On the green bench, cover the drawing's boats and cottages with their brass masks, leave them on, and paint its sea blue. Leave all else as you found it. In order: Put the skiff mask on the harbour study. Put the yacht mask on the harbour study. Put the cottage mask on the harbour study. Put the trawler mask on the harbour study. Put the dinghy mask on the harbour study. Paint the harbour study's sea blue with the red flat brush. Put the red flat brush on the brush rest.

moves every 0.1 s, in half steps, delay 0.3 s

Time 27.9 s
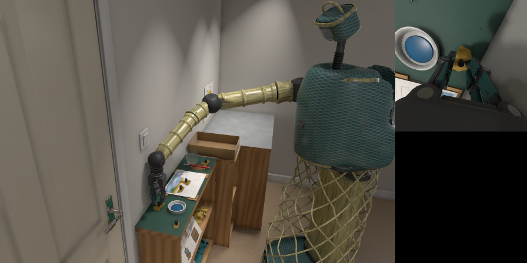C522 R452719554499600500402499521032e522614641

hold
hold
R502500499
R500500500500500500468
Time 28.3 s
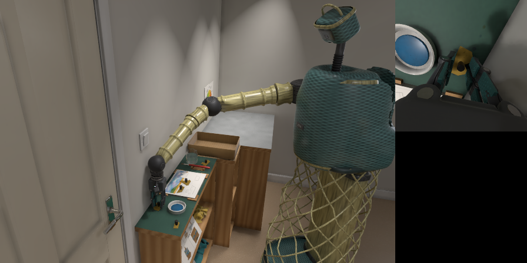C522 R451724555499600500402499522032e523618640

R500500500
hold
hold
hold
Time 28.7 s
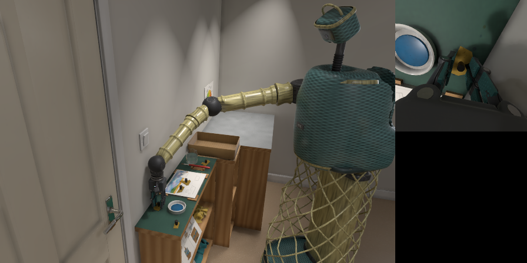C522 R452725555499600500402499522027e523618640

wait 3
R500488500
R500474500
R501454502
R504442505
